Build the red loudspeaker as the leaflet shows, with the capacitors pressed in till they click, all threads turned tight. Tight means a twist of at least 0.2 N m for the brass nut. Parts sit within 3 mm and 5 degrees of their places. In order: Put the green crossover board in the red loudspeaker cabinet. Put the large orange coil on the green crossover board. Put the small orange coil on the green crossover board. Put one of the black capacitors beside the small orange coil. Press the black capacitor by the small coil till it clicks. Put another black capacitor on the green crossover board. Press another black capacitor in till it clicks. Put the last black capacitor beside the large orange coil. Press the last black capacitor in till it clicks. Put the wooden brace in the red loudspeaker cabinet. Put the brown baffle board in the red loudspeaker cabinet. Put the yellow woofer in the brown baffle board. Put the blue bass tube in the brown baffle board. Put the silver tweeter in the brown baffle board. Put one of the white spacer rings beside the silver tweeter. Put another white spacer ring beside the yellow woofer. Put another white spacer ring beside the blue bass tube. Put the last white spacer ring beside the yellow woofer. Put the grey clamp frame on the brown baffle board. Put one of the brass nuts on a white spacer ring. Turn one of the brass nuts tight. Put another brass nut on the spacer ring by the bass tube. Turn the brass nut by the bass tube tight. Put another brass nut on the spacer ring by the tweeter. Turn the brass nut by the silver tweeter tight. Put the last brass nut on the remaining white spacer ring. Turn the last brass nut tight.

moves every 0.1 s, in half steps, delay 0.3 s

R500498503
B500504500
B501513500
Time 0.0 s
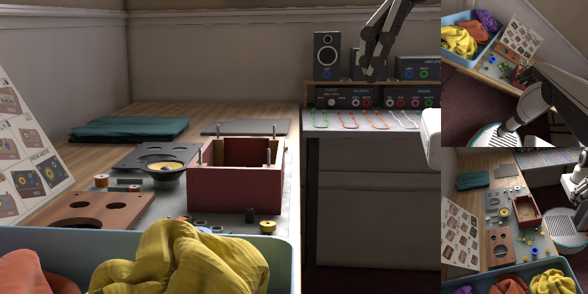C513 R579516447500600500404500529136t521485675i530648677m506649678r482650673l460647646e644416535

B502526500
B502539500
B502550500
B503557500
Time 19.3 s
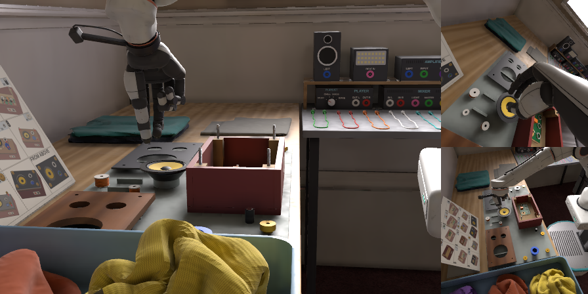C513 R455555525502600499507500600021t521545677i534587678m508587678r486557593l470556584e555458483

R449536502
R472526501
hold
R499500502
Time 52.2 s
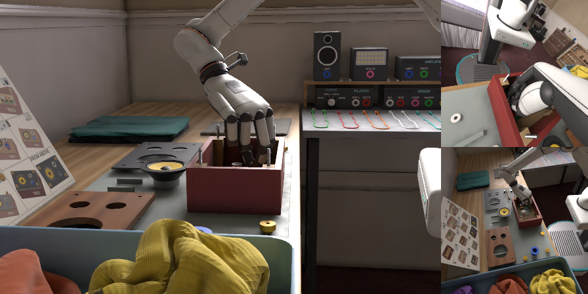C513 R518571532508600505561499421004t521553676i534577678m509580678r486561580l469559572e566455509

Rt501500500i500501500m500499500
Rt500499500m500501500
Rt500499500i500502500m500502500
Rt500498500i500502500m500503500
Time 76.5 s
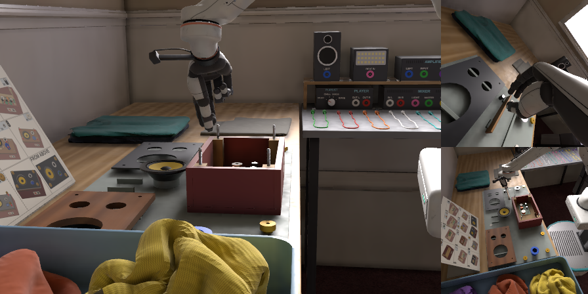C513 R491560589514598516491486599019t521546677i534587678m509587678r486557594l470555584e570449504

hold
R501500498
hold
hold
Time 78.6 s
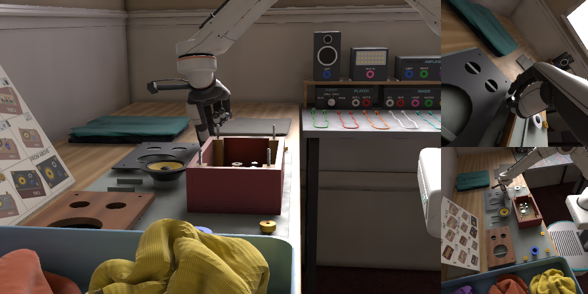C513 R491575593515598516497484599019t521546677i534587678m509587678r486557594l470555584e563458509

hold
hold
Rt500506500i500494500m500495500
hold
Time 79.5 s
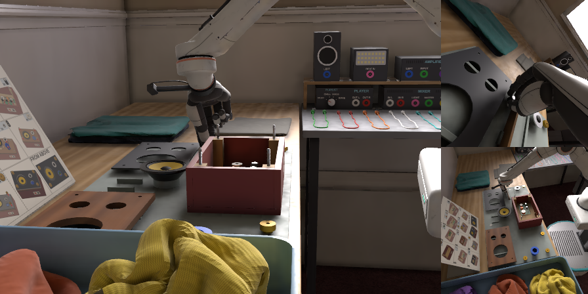C513 R491575593515598516497484599008t521551677i534580679m509582678r486557594l470555584e563458509

Rt501513497i499495499m499498498r500500496l501501496
R501482498t501511497i499495498r500500496
R501452498i499494498m500497499r500500496l501501496
R503426490m500496498r500500496l501501497
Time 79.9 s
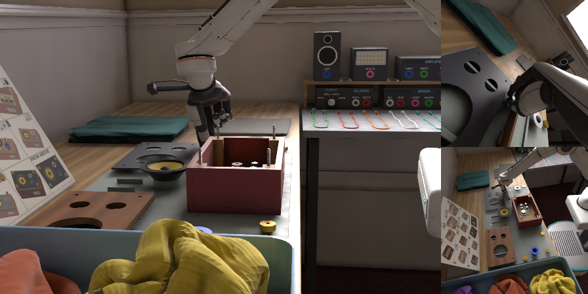C513 R491575593515598516497484599006t521553677i534579679m509581678r486557592l470556583e563458509

R508414476r500500496l501501497
R514416458500502500500t502509497i498493498r500501496l500501497
R518426441499504502500t502511496m500495498r500501496l500501497
R523442425499506502500t502512496i498492497r500501496l500501497
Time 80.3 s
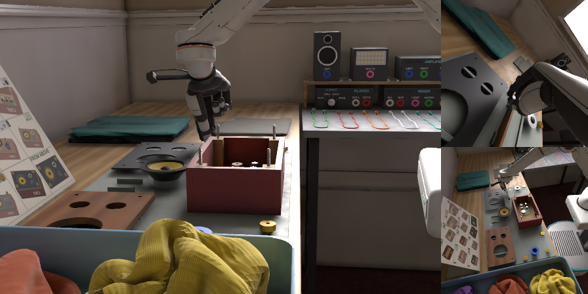C513 R492564592515598516498484599005t521554677i535579679m509581678r486557588l470557579e568451506

R528454411498506499500r500501496l500501497
R531468404498508499500l500501497
R531478401498508499500r499502498
R532488399498508499500
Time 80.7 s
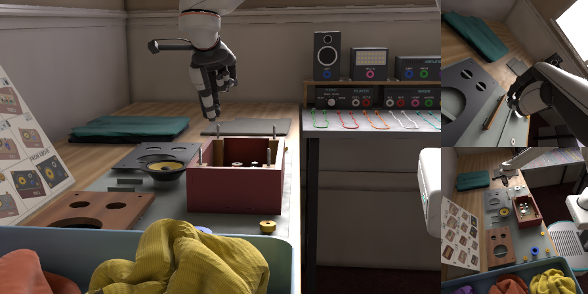C513 R497548575514598516501484599004t521554676i534578678m509580677r486558582l470559574e577441496

R532494397497508500500
R532500397497508500500r500502499
R533504398498508499500
R532510399497508498500
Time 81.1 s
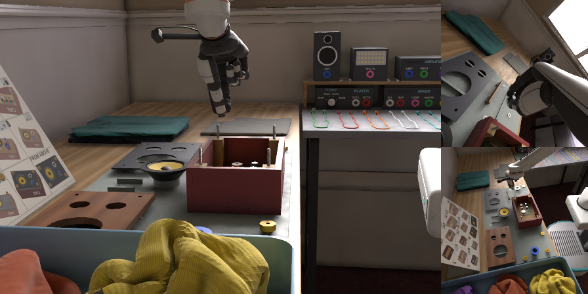C513 R503545553513598515507484598004t521554676i534578678m509580677r486560580l469559572e585435487

R531518401496506499500
R530532405497506500500
R529546410497508500500
R523560425
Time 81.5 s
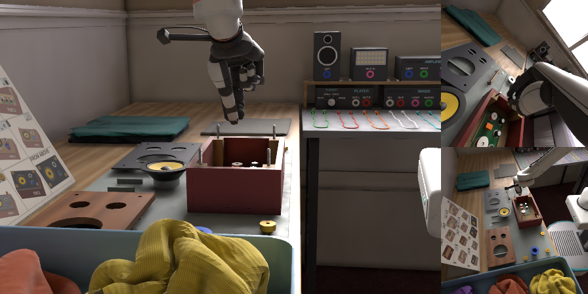C513 R509546534513598514512484598004t521554676i534578678m509580677r486561580l469559572e590433480

R519572444497504500500
R513572465
R507560483
R505540494
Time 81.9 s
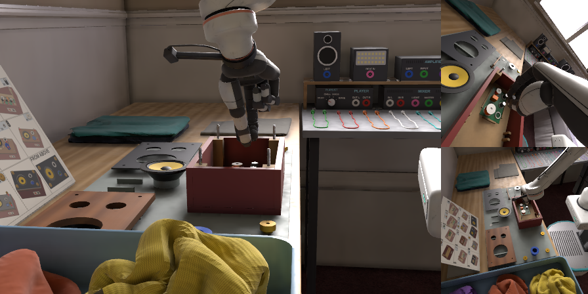C513 R514557515513598514516484598004t521554676i534578678m509580677r486561580l469559572e586434475

R503516500
hold
R502498501498500499500
hold
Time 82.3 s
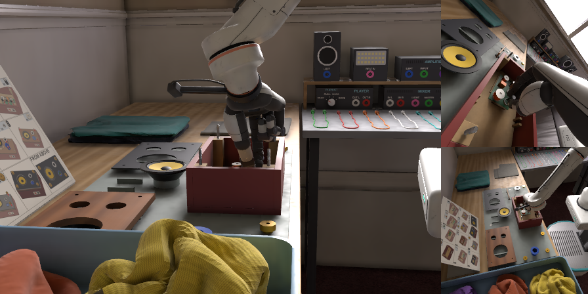C513 R516569512513598513517485597004t521554676i534578678m509580677r486561580l469559572e580437474

hold
R500500500
R500502500
R500504500
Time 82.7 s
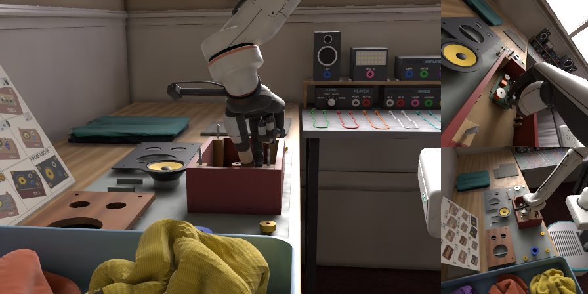C513 R516569512514598512517486598004t521554676i534578678m509580677r486561580l469559572e580437475

R502504501500502497500
R502504501
R502504501500500500500
R503504500
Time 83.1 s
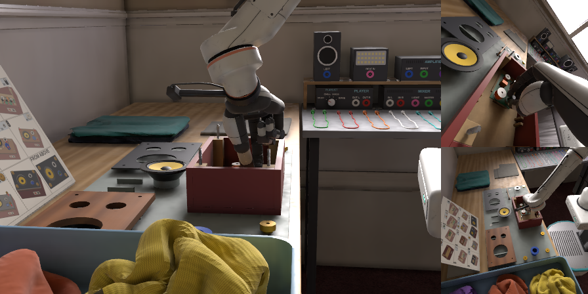C513 R515570512515598512517486597004t521554676i534578678m509580677r486561580l469559572e579438475

R503504500
R502504501
R502502501
R502500501
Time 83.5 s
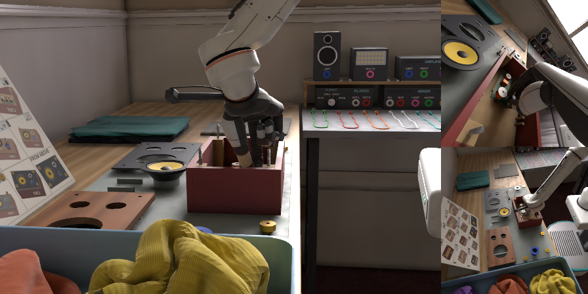C513 R515571512515598512517485597004t521554676i534578678m509580677r486561580l469559572e578438474

R502500501
hold
hold
Rt503508498i498494498m500497499
hold
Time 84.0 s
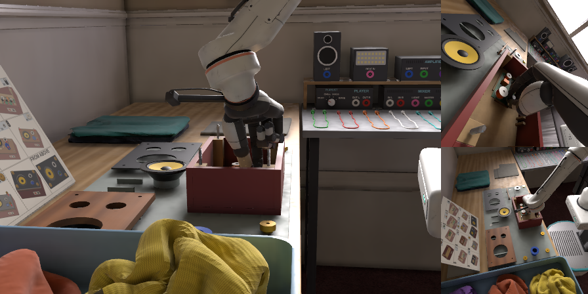C513 R515571512515598512517485597004t521554676i534578678m509580677r486561580l469559572e578439475

R503500502
hold
hold
R502500501t503511497i498492497
Rt503512496m500496498
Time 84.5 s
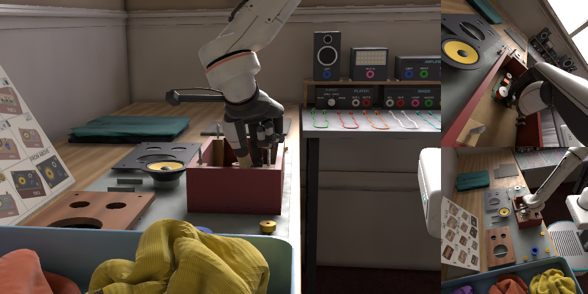C513 R515571512515598512517485597005t521553677i534579678m509580677r486561580l469559572e578439475

Rt502510498i498494498m500497499
Rt501503499i499498499m500499499
Rt500499500i500501500m500501500
Rt500498500i500501500m500502500
Rt500498500i500502500m500502500
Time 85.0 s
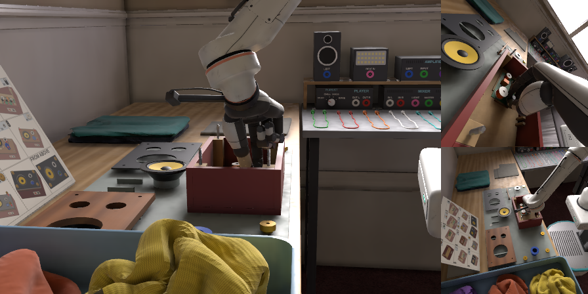C513 R515571512515598512517485597005t521553677i534579678m509580677r486561580l469559572e578439475

Rt500497500i500502500m500503500
Rt500496500i500504500m500504500
Rt500495500
Rm500501500
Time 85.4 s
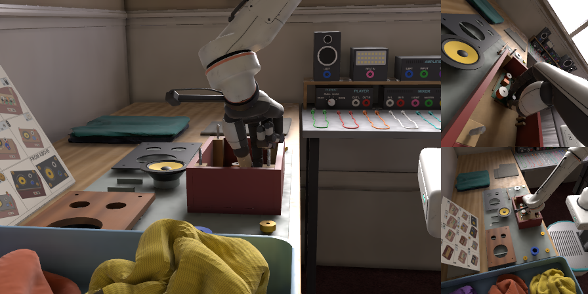C513 R515572512515598512517485597009t521551677i534581678m509583677r486561580l469559572e578439475

Rt501495501m500499500
R502496501m500498500
R502488501t501495501r501500500l499500500
R501478498
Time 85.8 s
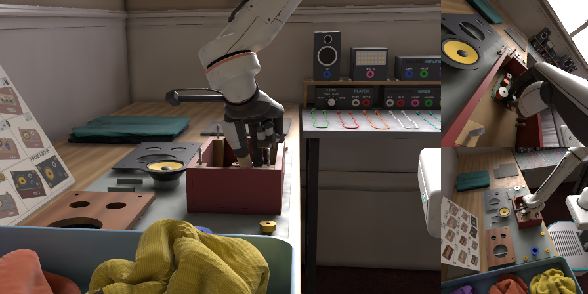C513 R515572512515598512517485597014t521549676i534584678m509585677r486561580l469559572e578439475

R501474498t499500500i500501500r500499502l500499502
R502476501t500503500m500501500r499499505l502496504
R502486501r499498505l501499506
R502494501t500502500r500497509l502497506
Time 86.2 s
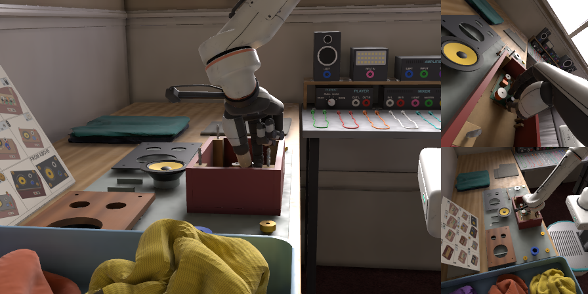C513 R515569512515598512517485597018t522544677i534584678m509584678r487561580l468559572e580437475

Rr500498507l501499508
Rr500499507
R502498501t500503500i500496500m500498501r500500504l500500504
R503490502498506506500t500505500i500494500m500496501
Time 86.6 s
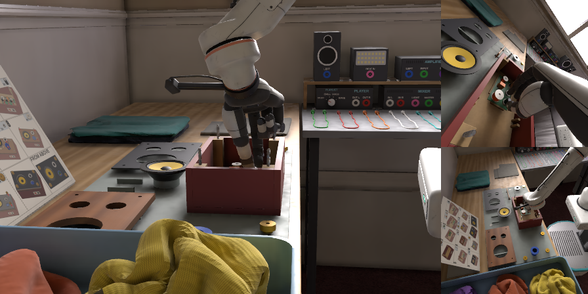C513 R515566512515598512517485597016t522548677i534585678m509585678r486558588l470556579e581437475

R504484505497514510500t500505500i500493500m500495500
R505488506495520514500t500505500i500493500m500494500
R505496506495522516500t500505500i499493500m500494500
R504504505496520515500t500505500i499495499m500494500
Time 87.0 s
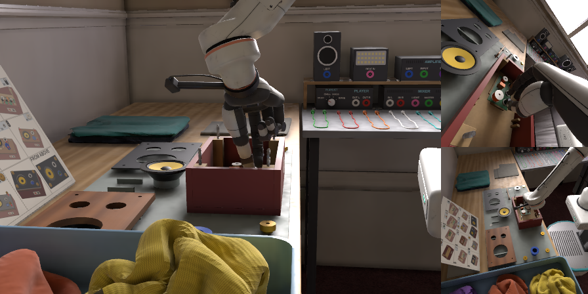C513 R515565512512599511520487597009t522551677i534581679m509582679r486557593l470555585e583436475

R503510502497516510500t499505500
R503514502t500503499i500498499m500498499l500500499
R503512502t500505498i500497499m500498498r500500496l501501497
R503512500m500498499l501501496
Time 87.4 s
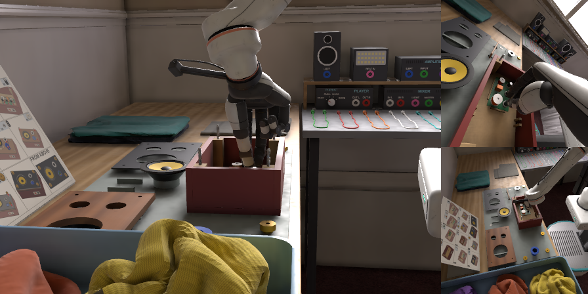C513 R515565513503600507536493593000t522557677i533573678m509575678r486557593l470555585e584435477

R503516500r500500496l501501496
R504522501r499500496l500501496
R504528501i499495499r499500496
R506532502r500501496l500501497
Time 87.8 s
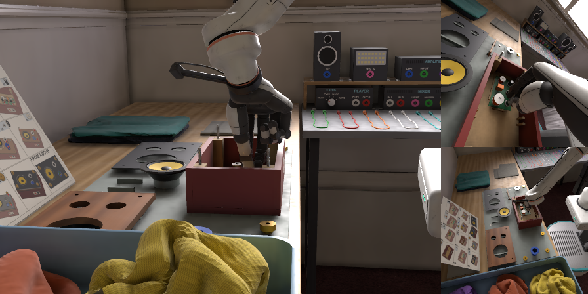C513 R515567513502600506538494592000t521559676i534573678m509572676r486557589l470556581e583436477

R506536502
hold
R507536500r499501499
hold
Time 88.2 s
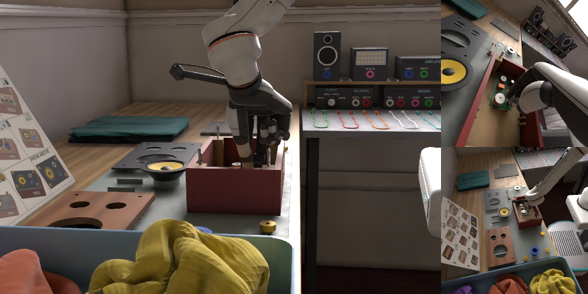C513 R515568513501600506538494592000t521559676i534571678m509572676r486558585l469557577e582436477

hold
R504520501
R504506501
R504492501
R503480500i499499499r500501499l501500499
R503482500
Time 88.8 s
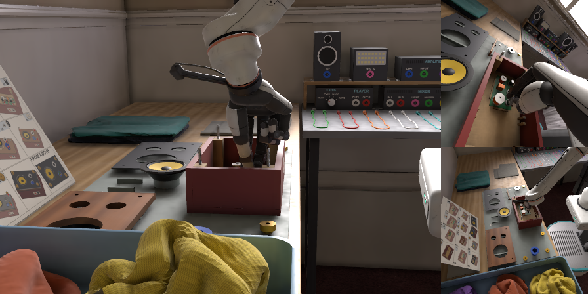C513 R515567513502600506538494592000t521559676i534571678m509572676r486559584l469557576e583436477

R502490501
R502498501
hold
Ri499499499
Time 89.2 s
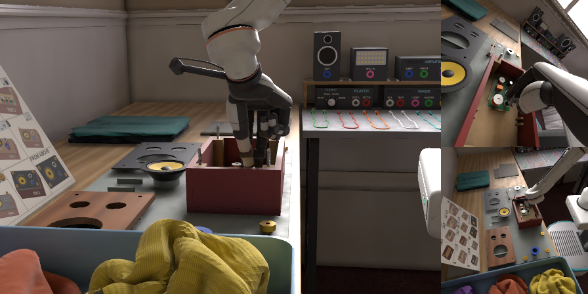C513 R516565513502600506538494592000t521559676i534572678m509573677r486559584l470558576e585435477

R502496501t500499500i500503500m500503500r500499502l501500502
R502488501t500491500i501511500m500511500r500498507l501498504
R500464503500498500500t500486501i501512500m500515501r500499505l501498508
R500440507500496500500t500487501i500513501m500513501
R497426518500488500500i499508500r500500503l500500504
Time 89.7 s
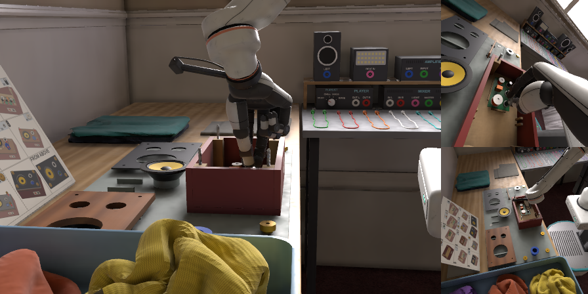C513 R515564513502600506538493592000t521558676i533574678m509574677r486559585l470557577e585435477

R494424528500480500500t500497500l500500502
R485436544500472500500r500500503
R473450560500462500500r500500503
R461468576500454500500
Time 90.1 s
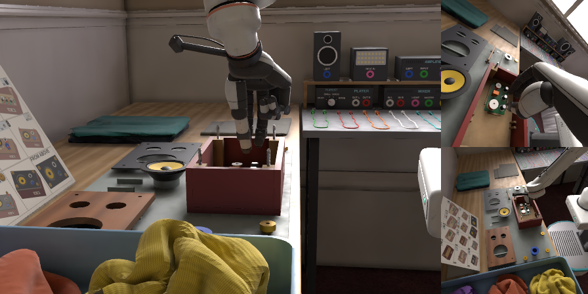C513 R514549517502600506530494595023t521544677i533589678m509589678r486557591l470555584e596431477

R452482589500448500500
R447496595499444502500
R443506597500444503500
R443514597502444504500
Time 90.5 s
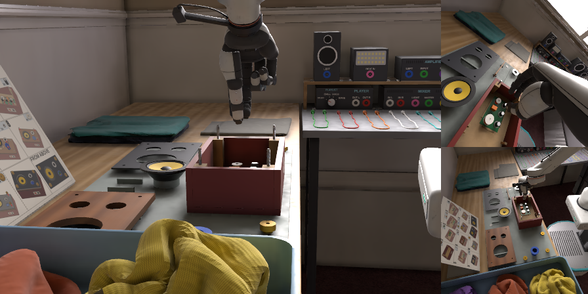C513 R507541530501600506501494600024t521544677i533589678m509589678r486557594l470555585e602429481

R445520594502446504500
R454522586501450506500
R462522574501454506500
R475518561502462504500
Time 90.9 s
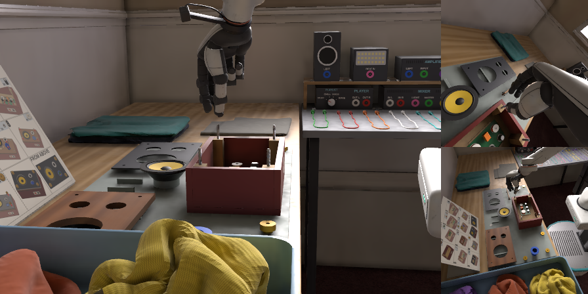C513 R495543551500600504459496591024t521544677i533589678m509589678r486557594l470555585e597431488

R483516550502468504500
R489514539501474506500
R493512532499478504500
R497512528500478503500
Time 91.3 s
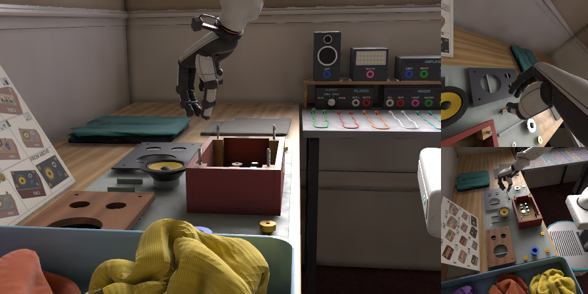C513 R487548567498600504430496571024t521544677i533589678m509589678r486557594l470555585e592434497

R499510524500480503500
R502512521499482502500
R503512520500480503500
R507514520500478503500
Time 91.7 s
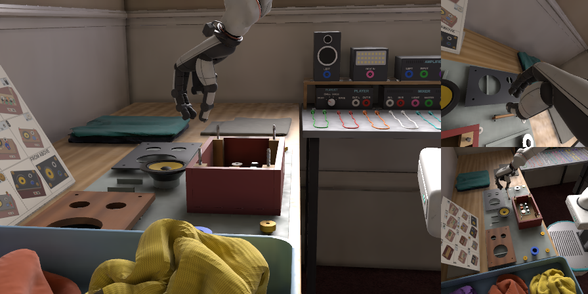C513 R486551574497600504419495558024t521544677i533589678m509589678r486557594l470555585e590437502

R511514518499478502500
R516516519499476502500
R523520517499472502500
R531524515500470500500
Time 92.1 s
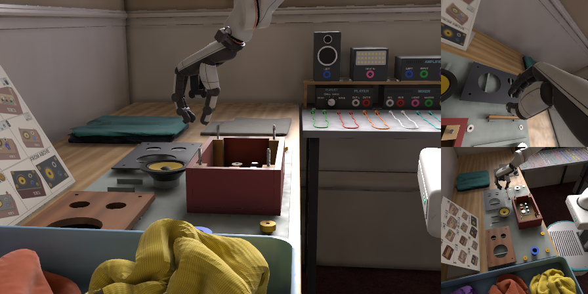C513 R487554579496600503411495545024t521544677i533589678m509589678r486557594l470555585e589439508

R538528513500468500500
R538532509500472503500
R532534504499480502500
R520524500500490500500
